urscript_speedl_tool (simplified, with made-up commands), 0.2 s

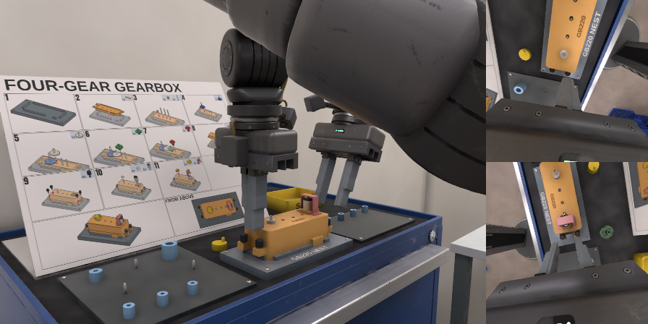R 142 157 661, -29 92 -25, -66 0 75, 31. L 14 158 537, 0 100 0, 66 0 -75, 0. Camera 229, 0 15 99, 100 0 0

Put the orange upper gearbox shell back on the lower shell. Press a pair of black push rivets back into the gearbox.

right: speedl(in_tool([0.021, -0.030, 0.041, 0.01, -0.10, 0.00]), a=5)
right: rq_move(255)
left: speedl(in_tool([0.016, 0.000, 0.024, 0.00, 0.00, 0.00]), a=5)
left: rq_move(255)
